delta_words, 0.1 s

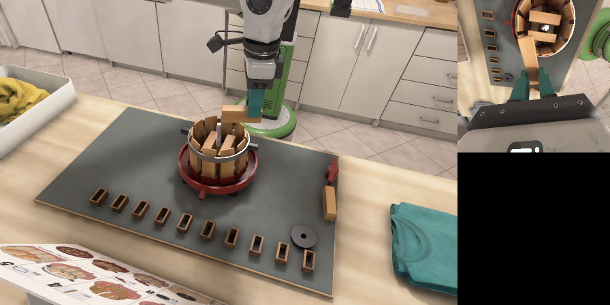R 71 357 520, 0 100 -1, -2 1 100, 23. Base. Camera 614, 3 69 72, 100 -5 0

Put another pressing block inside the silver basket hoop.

R left 33 up 9 away 43 tipaway 1 cw 13 close 22 B500500500
